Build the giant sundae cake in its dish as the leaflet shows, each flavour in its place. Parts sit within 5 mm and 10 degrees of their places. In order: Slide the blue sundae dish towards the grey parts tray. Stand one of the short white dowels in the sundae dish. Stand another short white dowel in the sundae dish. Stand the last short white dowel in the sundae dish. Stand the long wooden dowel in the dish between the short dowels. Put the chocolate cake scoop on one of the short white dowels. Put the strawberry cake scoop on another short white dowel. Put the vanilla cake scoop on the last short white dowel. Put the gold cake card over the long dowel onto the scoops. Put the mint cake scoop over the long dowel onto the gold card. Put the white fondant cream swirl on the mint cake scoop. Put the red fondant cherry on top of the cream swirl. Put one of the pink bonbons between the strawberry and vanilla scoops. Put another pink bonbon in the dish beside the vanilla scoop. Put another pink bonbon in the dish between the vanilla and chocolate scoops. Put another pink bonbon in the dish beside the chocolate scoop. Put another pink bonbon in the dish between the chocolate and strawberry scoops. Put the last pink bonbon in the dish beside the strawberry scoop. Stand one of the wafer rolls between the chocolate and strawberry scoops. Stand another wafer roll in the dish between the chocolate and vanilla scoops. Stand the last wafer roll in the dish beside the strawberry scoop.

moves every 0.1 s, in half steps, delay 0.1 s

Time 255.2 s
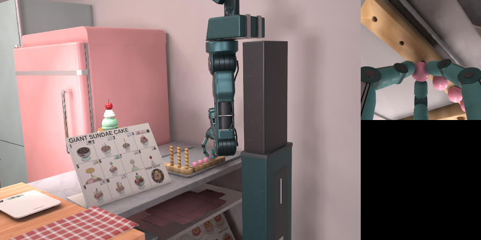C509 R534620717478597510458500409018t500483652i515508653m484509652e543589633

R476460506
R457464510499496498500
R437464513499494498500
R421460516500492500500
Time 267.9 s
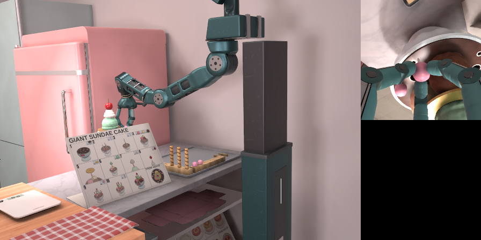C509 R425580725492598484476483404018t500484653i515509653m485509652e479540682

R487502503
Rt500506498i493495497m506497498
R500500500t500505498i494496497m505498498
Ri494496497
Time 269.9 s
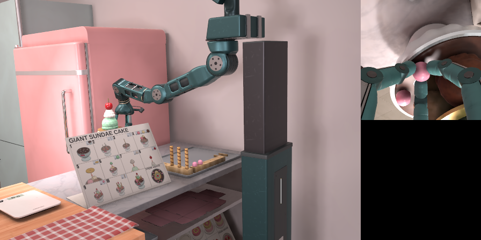C509 R422589726491598482478480404018t500484653i515509653m484509653e478536683

R500508500
hold
Rt500506497i493495496m506497497
Ri492494496m507497497
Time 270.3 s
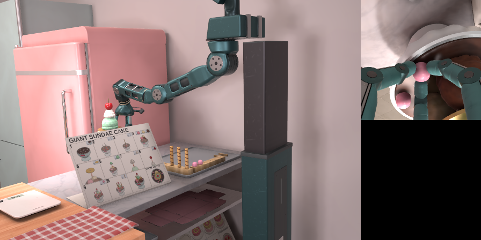C509 R422590726491598482478480404018t500484653i515509653m484509652e478537683

Ri492494496
Rt500503499i496497499m503498499
Rt500500501i500500501m500500501
R501502502t500499500i501501500m499501500
Rt500498500m498501500
R500502500t500497499i502501499m498501499
Rt500496500i503502500m497502500
Rt500493500i505503500m496502500
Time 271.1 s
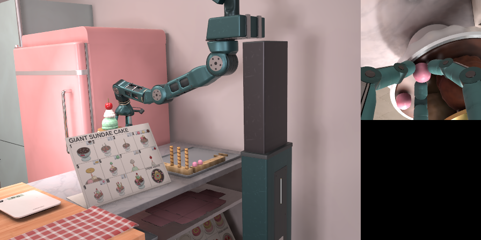C509 R422590726491598482478480404022t500482652i517510653m482510653e478537683

Rt500493500i503502500m498501500
Rt500494500
R500494500t500499500
R500480500t500501500e500482500
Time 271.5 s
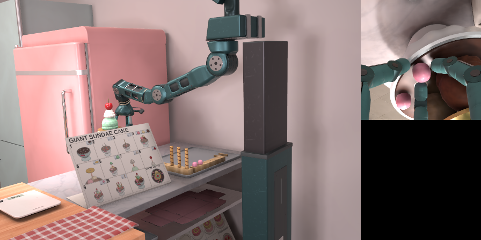C509 R422590726491598482478480404032t500474652i521512653m479512653e478537683

R500464500t500502500e500464500
R500452500e500452500
R502446499e500452500
R500446500e500452500
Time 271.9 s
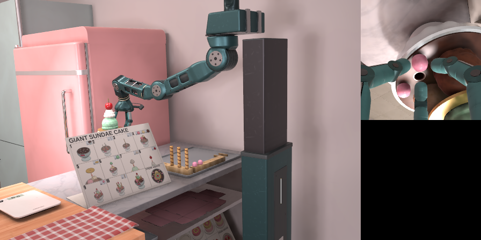C509 R422583726491598482478480404031t500476652i521512653m479512653e478531683

R500454500e500454500
R500458500e500456500
R500464500e500458500
R500478500e500468500
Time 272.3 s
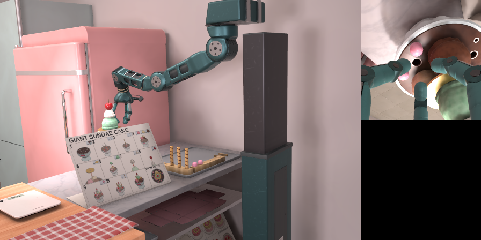C509 R422572726491598482478480404031t500476652i521512653m479512653e478521683

hold
hold
R500500500
hold
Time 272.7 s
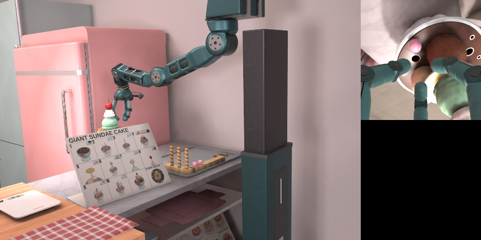C509 R422570726491598482478480404031t500476652i521512653m479512653e478517683

hold
R507490499500502500500t500494500i505503499m495503500
R518484496502504499500t500493500i506503499m494503500
R541490491505508496500i505503500
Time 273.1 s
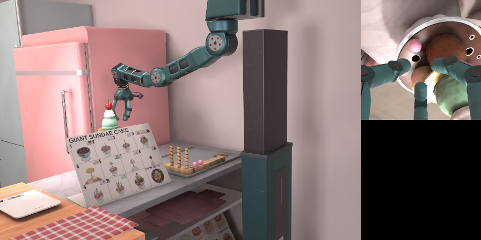C509 R423569726491598482478480404034t500475652i522513653m478512653e478517682

R563502484506514495500
R584518478508518497500
R596530476509520495500
R602540474509520493500
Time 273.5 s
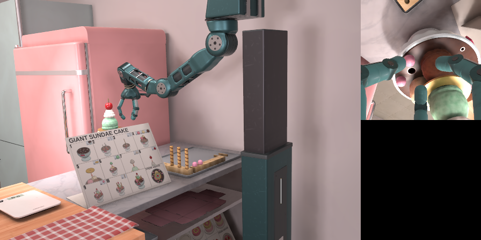C509 R435569723492599487469485406044t500469652i526515653m474515653e485532678

R602544474508518491500
R599550474507518492500
R597554475508518494500
R597558475508520494500
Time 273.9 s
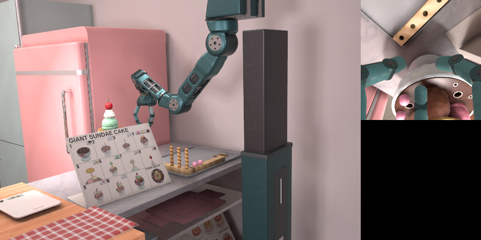C509 R456578718494600495455493411045t500469652i527515653m474515653e499549670

R596558474508520494500
R594558475508518494500
R593558476508518491500
R592560474507518492500
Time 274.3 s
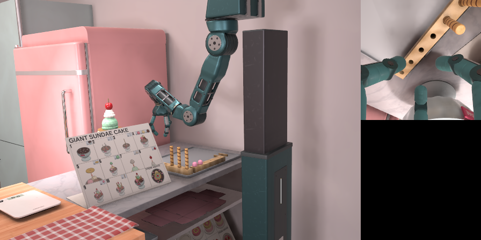C509 R476590713498600502443500418045t500469652i527515653m474515653e515561660

R590560473508518494500
R593558473508518494500
R593556473508520494500
R588554472508518494500
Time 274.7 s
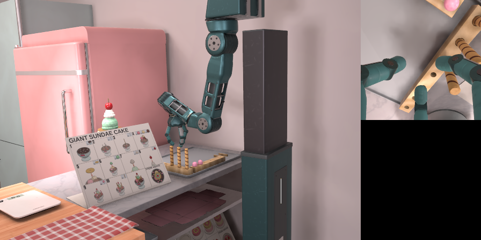C509 R496603708503600508433508426045t500469652i527515653m474515653e530567649

R582550475508518494500
R567540478506514495500
R553532484505512494500
R537522489504508495500
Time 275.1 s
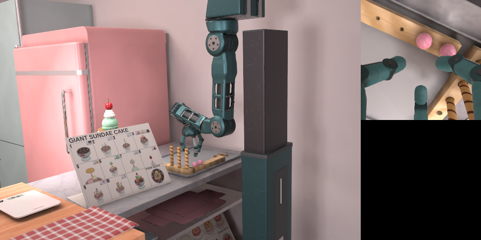C509 R513613702508599512424514436045t500469652i527515653m474515653e542569638

R524514492502506499500
R512508496
hold
R500500500
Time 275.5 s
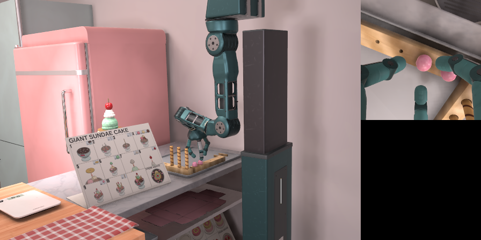C509 R519617701510599514422516440045t500469652i527515653m474515653e546569635

hold
R500502500t500502500i497499500m503498500
R500510500500500497500t500504500i495497500m505497500
R500520500t500504500
R498528501t500504500i495497500m505497500
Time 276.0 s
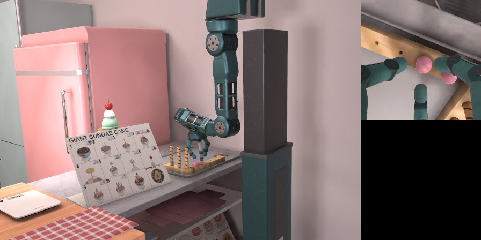C509 R520618701511598514422517440038t500472652i523514653m477513653e546569635

R500528500t500504500i495497500m505497500
R500522500t500504500i495497500m505497500
R500514500t500504500i495497500m505497500
Rt500504500i495497500m505497500
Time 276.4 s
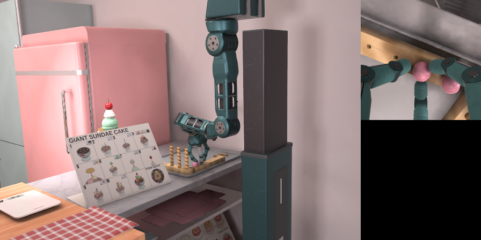C509 R519624701511598514422517440026t500477652i518510653m483510653e546569635

Rt500504500i495497500m505497500
R500500500t500504500i500500499m500500499
Rt500504500i500500499m500500499
Rt500501500i495497498m505497498
Rt500503498i490494496m510494496
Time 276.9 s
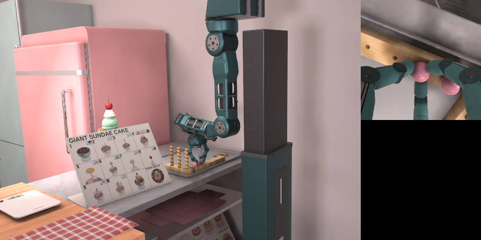C509 R519624701511598514422517440021t500482653i517510653m484509653e546569635

Rt500504498i489494496m511494496
Ri491495496
R500498500m509495496
R500488500
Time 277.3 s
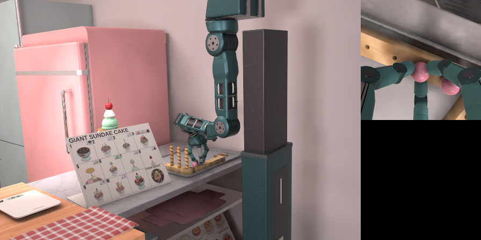C509 R519624701511598514422517440018t500482652i515509653m485508653e546569635

R500474500
R500462500500498500500t500505498
R496454501500496500500
R480452503500492497500
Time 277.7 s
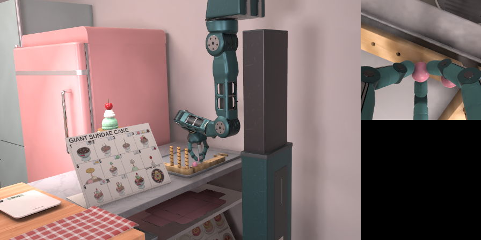C509 R519619701511598514422517439018t500482652i515509653m485508653e546569635

R459452509500486497500
R439448512499480496500
R424444513499476496500
R413442515498472497500
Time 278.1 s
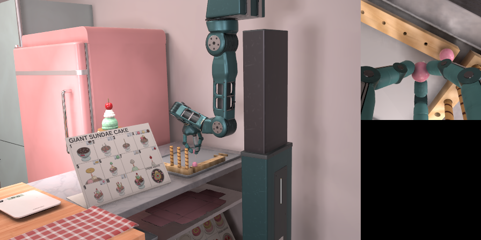C509 R512608702512598515429519432018t500482652i515509653m485508653e541569639

R407444514498472497500
R404444514495474496500
R404446514495476496500
R403448515494476499500
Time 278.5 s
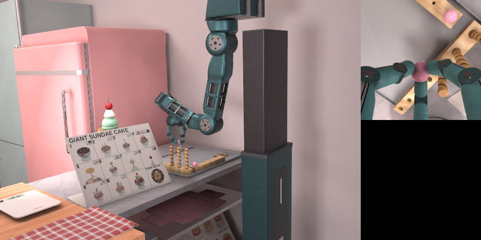C509 R492596705512598515444519419018t500482652i515509653m485508653e527567648

R403450515494474499500
R404452514493474501500
R403452512493476501500
R401454509493476501500
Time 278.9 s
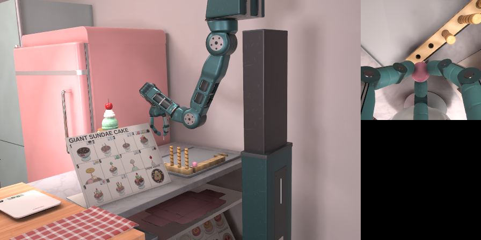C509 R472586708511599513460516410018t500482652i515509653m485508653e511561656

R400456505491474502500
R408468496492474503500
R417480484495476506500
R427498465499478508500
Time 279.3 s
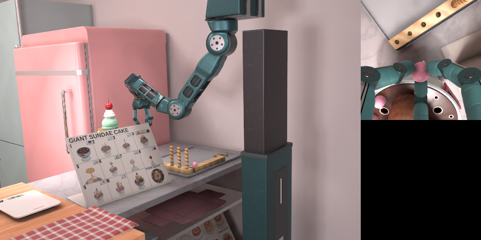C509 R451577709508599509478510403018t500482652i515509653m485508653e495551661

R438512452503482510500
R452522448507486509500
R464522457507490509500
R475518468505494506500
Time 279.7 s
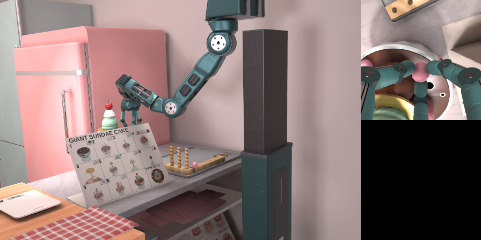C509 R437578700501599511491511401018t500482652i515509653m485508653e492549656

R484512479502498503500
R493508491
R499502498501500502500
hold
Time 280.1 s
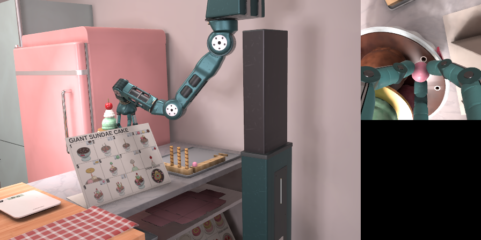C509 R433581695498599514493513401018t500482652i515509653m485508653e492550653

hold
R500500500
R500504500497500500500
R500506500496500501500
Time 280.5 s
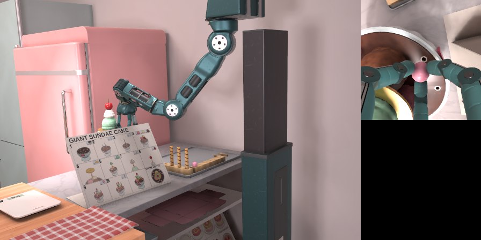C509 R433581695498599514493514401018t500482652i515509653m485508653e492551653

R498508501496500501500
R501510502
R500512500
R500512500
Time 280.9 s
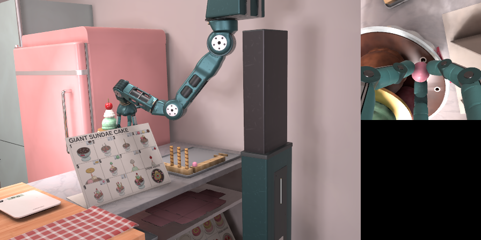C509 R433583695498599511493511401018t500482652i515509653m485508653e492551653

R500512500
R500512500
R500512500
R500510500
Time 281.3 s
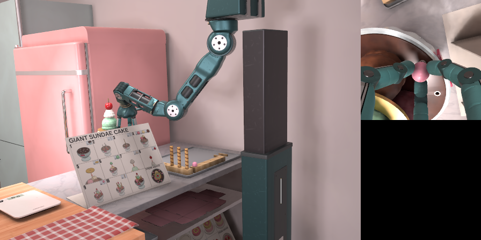C509 R433586695498599512493511401018t500482652i515509653m485508653e493551653

R502510499
R502512499t500505497i492496496m509496496
R499512498
R500512500
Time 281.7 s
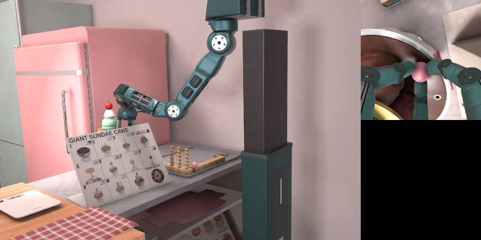C509 R433588695497599512493511401018t500482652i515509653m485508653e494552653

R500510500i492496497m509496496
R500508500m509496496
R500504500i491496496m509496496
Ri491496496m509496496
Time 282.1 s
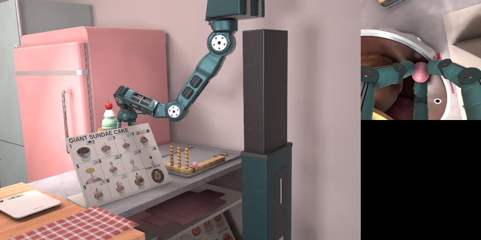C509 R433590695497599512493511401018t500482651i515509653m485508653e494552653

Ri491496496m509496496
Ri492497496m509497496
Rt500502499i496498498m504498498
R500502500t500499500i500500501m500500501
R500496500i501500500m499501500
R500488500t500498500i501501500m499501500
R500480500t500498500i502501499m498501499
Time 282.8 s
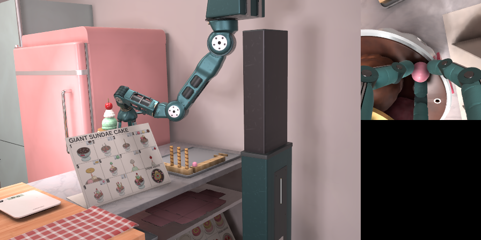C509 R433590695498599511493511401021t500481652i516509654m484509654e494552653

R500470500t500497500i503502500m497502500
R500472500t500497501i505503500m495503500
R500478500i503502500
R500488500m498501499
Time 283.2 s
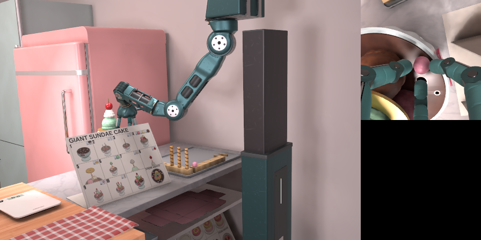C509 R433585695497599512493511401028t500477652i519511653m481511653e493551653

hold
hold
R501498502
R504490505t500494500i505503499m495503500
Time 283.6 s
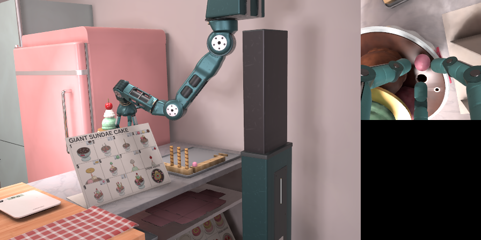C509 R433583695498599511493511401031t500476652i521512653m479512652e492551653

R510482513498498497500t500493500i506503499m494503500
R521478527494498495500i505503500
R535480541489498493500
R549480560488498491500
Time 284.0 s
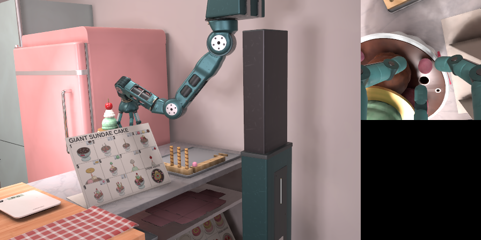C509 R436579699500600508494508401043t500470653i526515652m474515652e492550655

R559482573487498490500
R567490577487504490500
R573500575488510491500
R578512568491516495500
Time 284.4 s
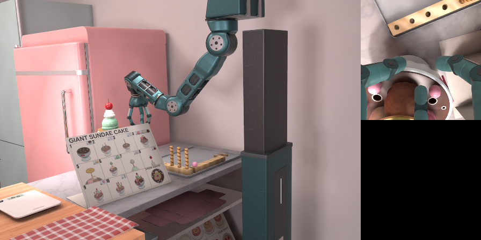C509 R449577714507600499493499400044t500470652i526515653m474515652e494549665

R583524557495522496500
R583542539499528498500
R582554520503532500500
R580560499505534504500
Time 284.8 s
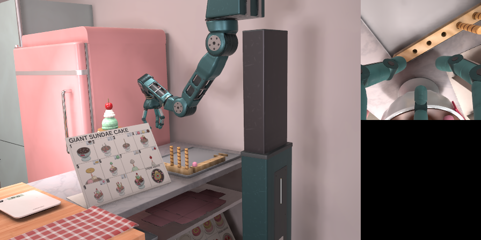C509 R467583724508600494476496403044t500470652i526515653m474515652e502551672

R578564483506534505500
R575564467506532505500
R574562458508530504500
R572558449507526502500
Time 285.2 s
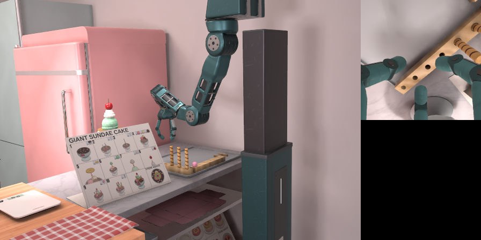C509 R483597720503600497453498412044t500470652i526515653m474515652e516560664

R571556445504524502500
R570552440502520503500
R571548438501518502500
R565542440500514500500
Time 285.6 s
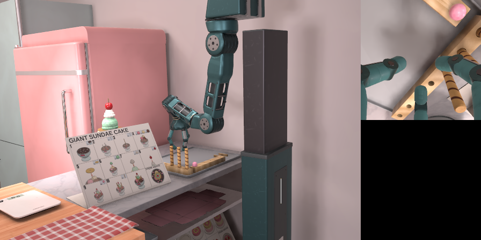C509 R498608708500600500439500420044t500470652i526515653m474515652e531567650

R557538443500512500500
R548530450500508500500
R537522459499506498500
R525514470499504498500
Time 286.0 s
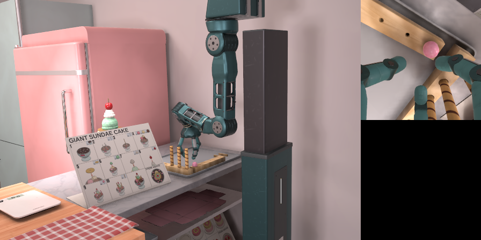C509 R510616696500600501433500426044t500470652i526515653m474515652e543569638

R515510481
R507506492
hold
R500500500
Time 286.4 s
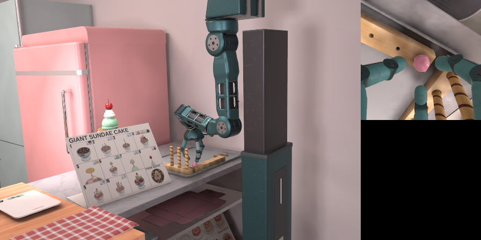C509 R512617693500600500432500427044t500470652i526515653m474515652e547569634

R500498500500502500500
hold
hold
R500512500t500503500i497498500m502499500
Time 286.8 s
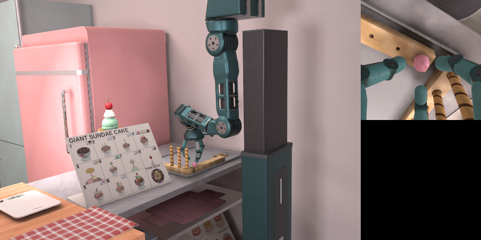C509 R513617693500600500431500427044t500470652i526515653m474515652e547569634

R497522500t500505500i495497500m504498500
R499528498t500505500m504498500
R500528500498498501500t500505500i495497500m504498500
R500524500t500505500i495497500m504498500
